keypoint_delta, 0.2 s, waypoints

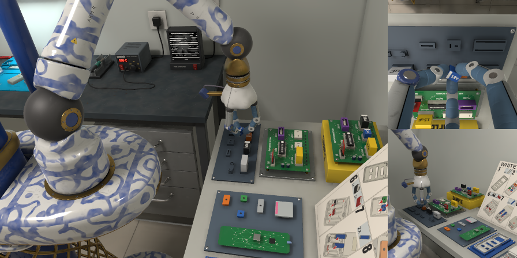R 65 574 756, 1 100 1, 67 -1 74, 12, tips 0 -13 145, 13 7 146, -12 7 146. Base. Camera 629, -7 59 80, 99 11 0

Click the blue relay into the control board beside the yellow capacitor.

R519497494497500510502501490t500520488i473486480m528485480 B500500500
